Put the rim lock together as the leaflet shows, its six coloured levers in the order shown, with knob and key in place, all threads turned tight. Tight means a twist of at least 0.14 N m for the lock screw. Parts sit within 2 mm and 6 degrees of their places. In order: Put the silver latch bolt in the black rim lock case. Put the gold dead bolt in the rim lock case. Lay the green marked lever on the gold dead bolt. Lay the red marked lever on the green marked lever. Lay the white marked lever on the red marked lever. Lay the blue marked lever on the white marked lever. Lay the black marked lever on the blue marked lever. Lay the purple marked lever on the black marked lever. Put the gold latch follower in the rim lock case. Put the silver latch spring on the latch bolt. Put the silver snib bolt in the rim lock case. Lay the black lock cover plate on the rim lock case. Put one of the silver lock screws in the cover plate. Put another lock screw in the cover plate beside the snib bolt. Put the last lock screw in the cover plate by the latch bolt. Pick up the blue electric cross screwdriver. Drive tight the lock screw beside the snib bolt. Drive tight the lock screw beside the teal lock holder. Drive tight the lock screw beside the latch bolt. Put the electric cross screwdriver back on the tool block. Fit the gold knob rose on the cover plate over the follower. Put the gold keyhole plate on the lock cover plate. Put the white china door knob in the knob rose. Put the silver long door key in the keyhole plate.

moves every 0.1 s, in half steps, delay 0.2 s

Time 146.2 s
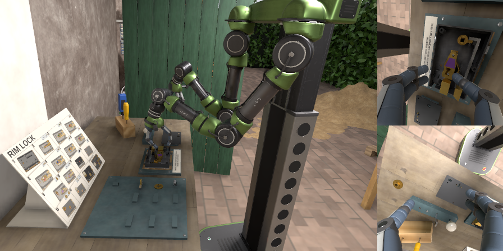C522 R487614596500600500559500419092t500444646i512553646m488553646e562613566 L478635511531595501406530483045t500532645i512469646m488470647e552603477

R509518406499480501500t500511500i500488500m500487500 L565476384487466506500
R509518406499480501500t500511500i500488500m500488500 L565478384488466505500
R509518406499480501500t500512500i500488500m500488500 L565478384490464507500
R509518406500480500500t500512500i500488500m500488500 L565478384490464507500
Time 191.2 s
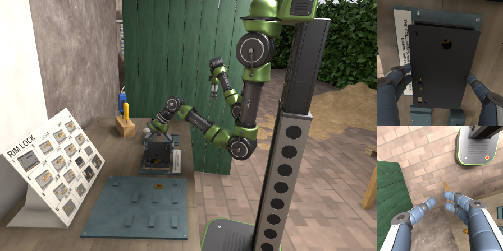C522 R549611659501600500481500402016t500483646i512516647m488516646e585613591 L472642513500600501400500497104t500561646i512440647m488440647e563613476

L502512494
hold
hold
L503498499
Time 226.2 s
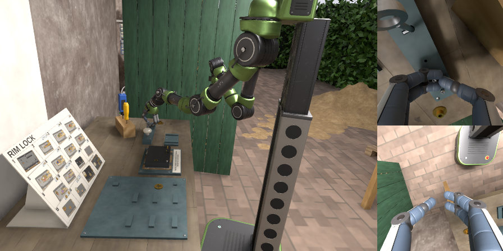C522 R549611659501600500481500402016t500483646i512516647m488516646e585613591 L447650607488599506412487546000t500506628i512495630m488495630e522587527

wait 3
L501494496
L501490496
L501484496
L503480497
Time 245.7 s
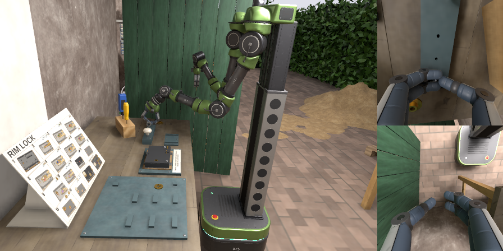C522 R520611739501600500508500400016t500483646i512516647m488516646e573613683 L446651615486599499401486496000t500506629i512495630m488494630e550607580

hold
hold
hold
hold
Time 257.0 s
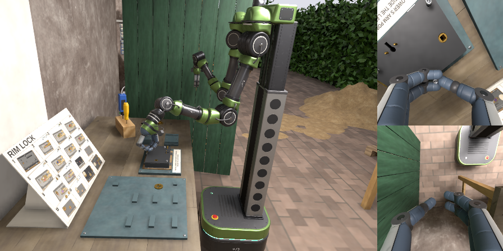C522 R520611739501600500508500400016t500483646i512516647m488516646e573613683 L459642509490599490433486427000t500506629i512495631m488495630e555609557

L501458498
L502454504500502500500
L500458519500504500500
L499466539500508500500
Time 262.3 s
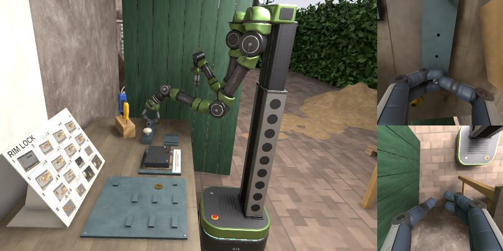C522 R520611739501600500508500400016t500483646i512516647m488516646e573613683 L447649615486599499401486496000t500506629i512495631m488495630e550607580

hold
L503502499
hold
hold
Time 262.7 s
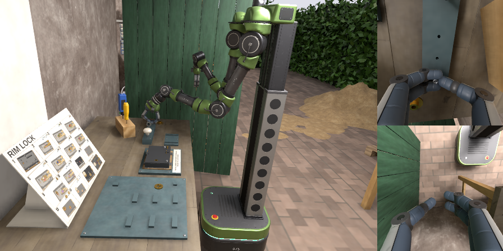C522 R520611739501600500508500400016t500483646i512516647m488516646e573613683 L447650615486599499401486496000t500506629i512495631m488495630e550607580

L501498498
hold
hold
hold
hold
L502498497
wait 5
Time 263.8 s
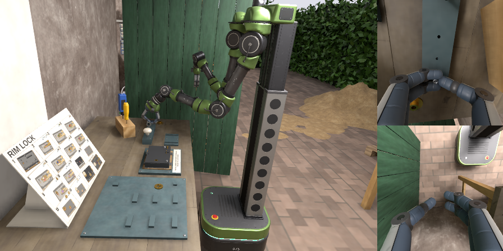C522 R520611739501600500508500400016t500483646i512516647m488516646e573613683 L447650615486599499401486496000t500506629i512495631m488495630e550607580

L501500498
hold
L501502498503500499500
hold
L503502499
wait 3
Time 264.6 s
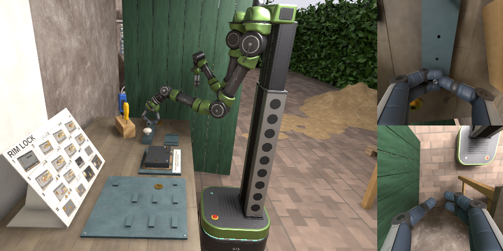C522 R520611739501600500508500400016t500483646i512516647m488516646e573613683 L447650615486599500401486496000t500506629i512495631m488495630e550607580

hold
L501498498
hold
L501498498499498502500
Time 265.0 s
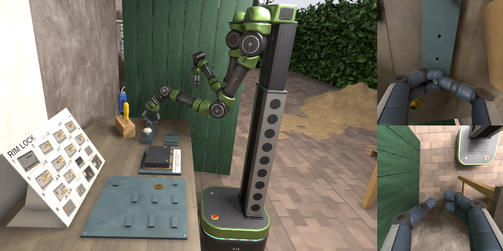C522 R520611739501600500508500400016t500483646i512516647m488516646e573613683 L447650615486599500401486496000t500506629i512495631m488495630e550607580

L501500498
L500500500
hold
hold
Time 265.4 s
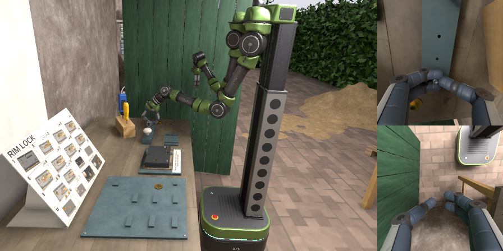C522 R520611739501600500508500400016t500483646i512516647m488516646e573613683 L447651615486599500401486495000t500506629i512495631m488495630e550607580

L501500498
hold
hold
hold
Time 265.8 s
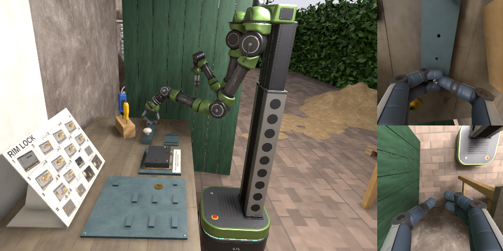C522 R520611739501600500508500400016t500483646i512516647m488516646e573613683 L446651615486599500401486495000t500506629i512495631m488495630e550607580

L502500497498502499500
L502502497
hold
hold
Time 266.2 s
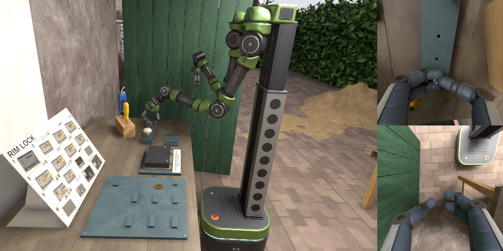C522 R520611739501600500508500400016t500483646i512516647m488516646e573613683 L446651615486599499401486496000t500506629i512495631m488495630e550607580

hold
Lt500501500i500499500m500499500
Lt500506500i500493500m500493500
Lt500513500i500487500m500487500
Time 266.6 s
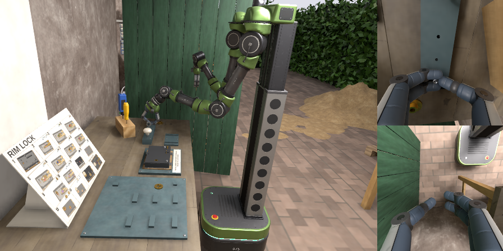C522 R520611739501600500508500400016t500483646i512516647m488516646e573613683 L446651615486599499401486496000t500506629i512495631m488495630e550607580

L503500499t500514500i500486500m500486500
Li500487501m500488501
L503500499i500490501m500490501
Li500492501
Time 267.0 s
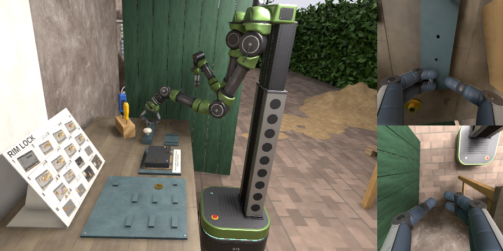C522 R520611739501600500508500400016t500483646i512516647m488516646e573613683 L446651615486599499401486496019t500519629i512483630m488483629e550607580

Li500494501m500494501
hold
Lm500497502
Lm500498502
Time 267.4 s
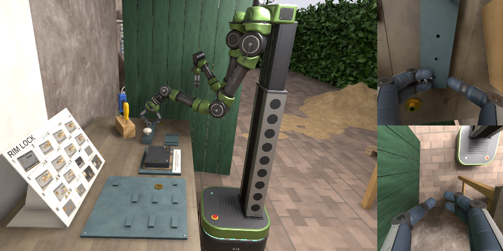C522 R520611739501600500508500400016t500483646i512516647m488516646e573613683 L446651615486599499401486496026t500521629i512478630m488478630e550607581

Li500499501m500499502
Li500499502
Li500500502m500500502
Li500500502m500500502
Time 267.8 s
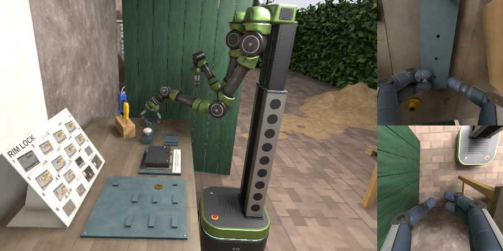C522 R520611739501600500508500400016t500483646i512516647m488516646e573613683 L446651615486599499401486496027t500521629i512477630m488478630e550607581

Li500501501m500500502
Li500501501
L501502498i500501501m500500501
L502498497t500497501i500504501m500504501
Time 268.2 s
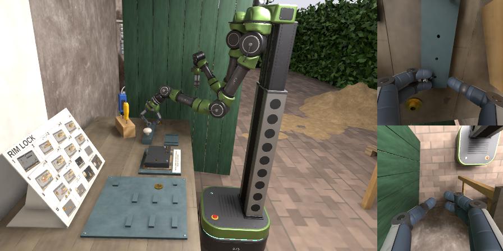C522 R520611739501600500508500400016t500483646i512516647m488516646e572613683 L447650615486599499401486496026t500521629i512478631m488479631e550607581

L502490497t500499500i500501500m500501500
L506484494t500498500i500501499m500502499
L510478492502500501500t500498499i500502499m500502499
L514478490i500502499m500502499
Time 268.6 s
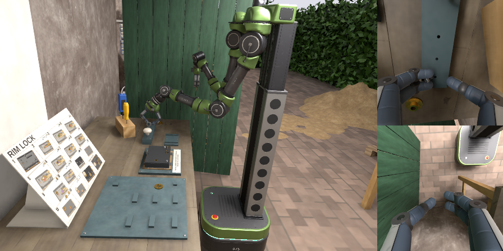C522 R519612739501600500508500400016t500483646i512516647m488516646e572613683 L447649615487599499401487496022t500520629i512480631m488481631e550607580

L512482489
L510486492
Lm500501500
hold
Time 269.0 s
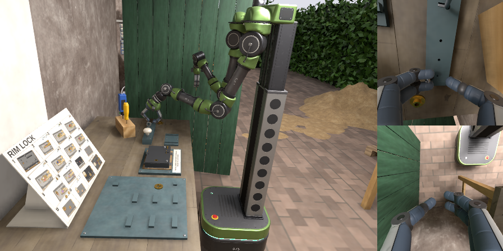C522 R520611739501600500508500400016t500483646i512516647m488516646e573613683 L448646613486599500401486496019t500518629i512482630m488482630e552608579

L501498498
hold
Lt500500501i500501501
hold
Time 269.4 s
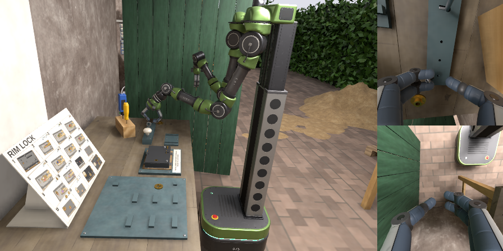C522 R520611739501600500508500400016t500483646i512516647m488516646e572613683 L449646613486599500401486496018t500518629i512482630m488483630e552608579

hold
Li500501500m500500501
hold
hold
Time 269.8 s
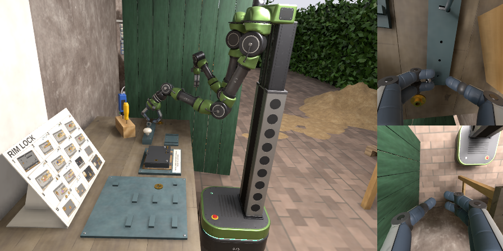C522 R520611739501600500508500400016t500483646i512516647m488516646e573613683 L449646613486599500401486496018t500518630i512483631m488483630e552608579

hold
hold
L500500500
L497502501
L493506503i500501499m500501499
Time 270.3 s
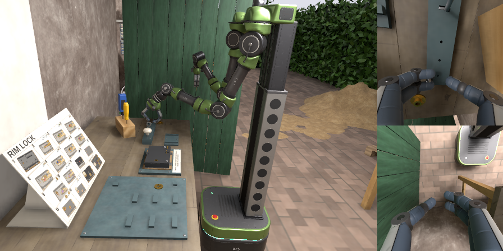C522 R520611739501600500508500400016t500483646i512516647m488516646e573613683 L449646613486599500401486496018t500518630i512483631m488483631e552608579

L491510506
L491512506
L491512506
L493510503i500499500
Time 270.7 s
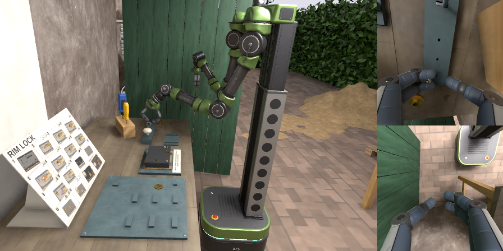C522 R520611739501600500508500400016t500483646i512516647m488516646e573613683 L447648614486599500401486496017t500518630i512484630m488483630e550607580

L497508501
L500506500
hold
Lm500499500
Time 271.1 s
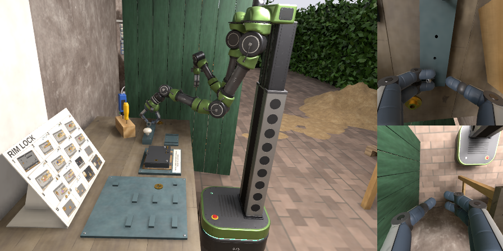C522 R520611739501600500508500400016t500483646i512516647m488516646e573613683 L446649615486599500401486496018t500518630i512483630m488484630e549607581

hold
hold
hold
hold
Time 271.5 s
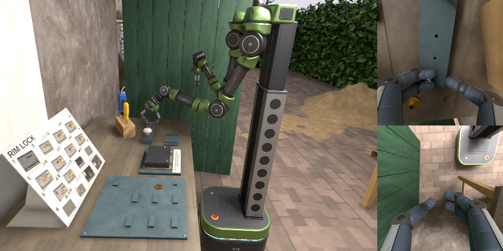C522 R520611739501600500508500400016t500483646i512516647m488516646e573613683 L446650615486599500401486496018t500518630i512483630m488483630e550607581

L501500498
hold
L501502498i500500501
hold
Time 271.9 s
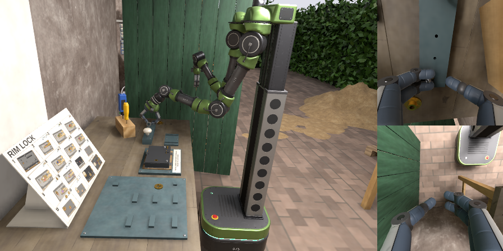C522 R520611739501600500508500400016t500483646i512516647m488516646e573613683 L446650615486599500401486496018t500518630i512483630m488483630e549607581

L501502498
hold
L501502498499498502500m500501501
L501500498
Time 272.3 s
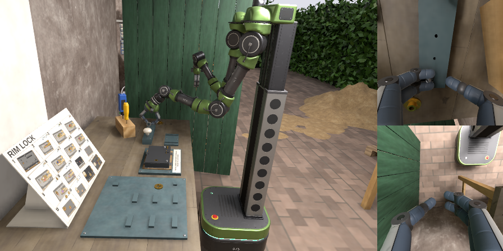C522 R520611739501600500508500400016t500483646i512516647m488516646e573613683 L446650615486599500401486496018t500518630i512483631m488483630e549607581

L501500498
L499500497i500500499
hold
L497498498
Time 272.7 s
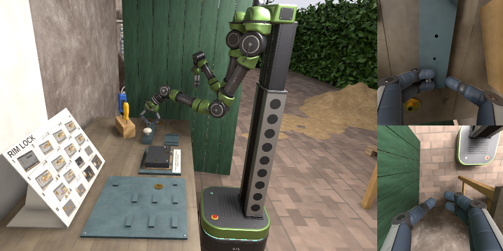C522 R520611739501600500508500400016t500483646i512516647m488516646e573613683 L446650615486599499401486496018t500518630i512483631m488484631e549607581

Lm500499500
L497498498
hold
L498498499
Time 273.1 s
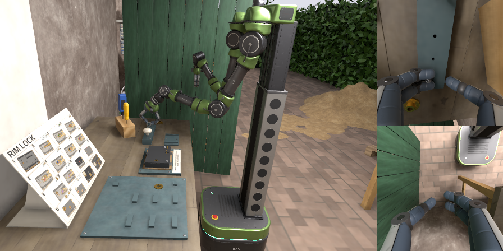C522 R520611739501600500508500400016t500483646i512516647m488516646e573613683 L445650615486599499401486496018t500518630i512483630m488483631e549607581

L498498499
L498498499i500501501m500500499
L498498499
hold
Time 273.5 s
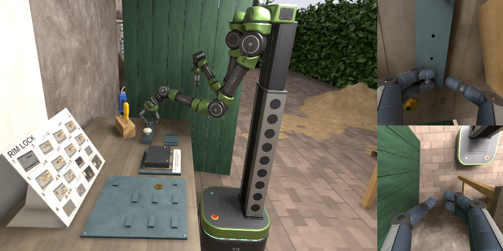C522 R520611739501600500508500400016t500483646i512516647m488516646e573613683 L444650615486599499401486496018t500518630i512483630m488483631e548606581

hold
L501500498
hold
hold
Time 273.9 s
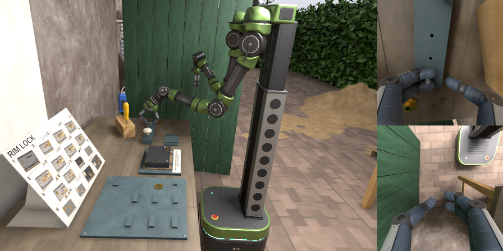C522 R520611739501600500508500400016t500483646i512516647m488516646e573613683 L444650615486599499401486496018t500518630i512484631m488483630e548606581

Li500499500
Lm500501501
Li500499499
hold
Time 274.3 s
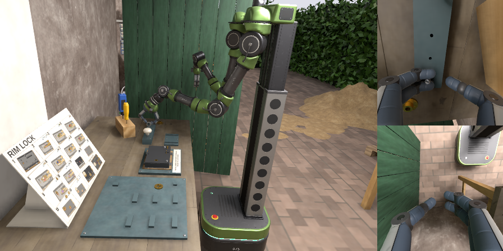C522 R520611739501600500508500400016t500483646i512516647m488516646e573613683 L444650615486599499401486496018t500518630i512483631m488483630e548606581

hold
hold
Lm500499500
hold
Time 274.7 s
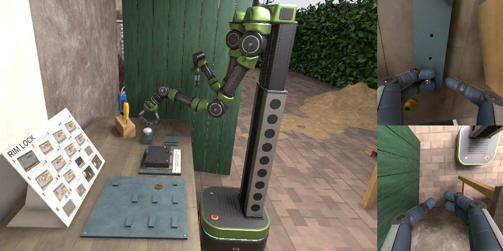C522 R520611739501600500508500400016t500483646i512516647m488516646e573613683 L444650615486599499401486496018t500518630i512483630m488484631e548606581

hold
hold
hold
hold
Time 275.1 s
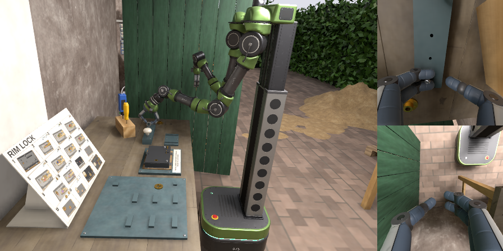C522 R520611739501600500508500400016t500483646i512516647m488516646e573613683 L444650615486599499401486496018t500518630i512483630m488483631e548606581

hold
L502496497
L502496497501502498500
L504494498
hold
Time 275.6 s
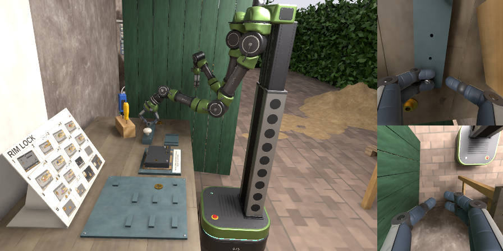C522 R520611739501600500508500400016t500483646i512516647m488516646e573613683 L444650615486599499401486496018t500518630i512483630m488483631e548606581

hold
L501496498
hold
hold
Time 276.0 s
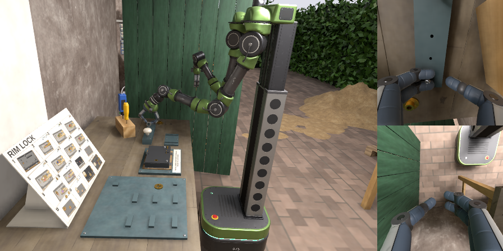C522 R520611739501600500508500400016t500483646i512516647m488516646e573613683 L444650615486599499401486496018t500518630i512483630m488483631e548606581

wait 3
L503500499
hold
L503500502
L503500502
L503500502
L503500502
